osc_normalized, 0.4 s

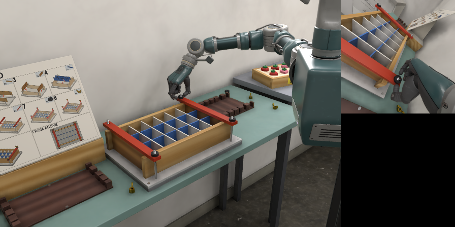R 503 -401 82, 0 0 -100, 65 76 0, 19, tips 17 23 106, 17 70 108, 6 44 69, -10 42 61, -22 40 55. Base. Camera 275 926 660, 18 -88 -43, -98 -19 -3

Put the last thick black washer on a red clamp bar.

[0.001, 0.000, 0.016, 0.000, 0.000, 0.000, 0.60, 0.000, 0.000, 0.000, 0.000, 0.000, 0.000, 0.000, -0.005, 0.022, 0.000, 0.004, 0.011, 0.001, 0.005, 0.022, 0.000, 0.000, 0.000]
